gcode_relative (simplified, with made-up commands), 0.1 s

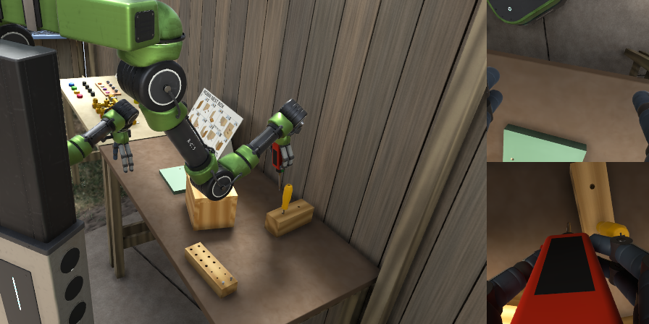R 599 -435 1107, 13 -12 -98, -62 -79 2, 35, tips 0 -25 143, 12 26 146, -12 27 146. L 485 177 975, -10 -9 -99, 53 84 -13, 125, tips 0 72 146, 12 -70 147, -12 -70 147. Base. Camera -647 -692 1781, 84 27 -48, 36 -93 11

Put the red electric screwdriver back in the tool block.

T1 G91 G1 X5.0 Y-20.3 Z-4.9 A1.6 B2.3 C1.3 S20.0
T2 G91 G1 X0.0 Y0.0 Z0.0 A0.0 B0.0 C0.0 S124.7
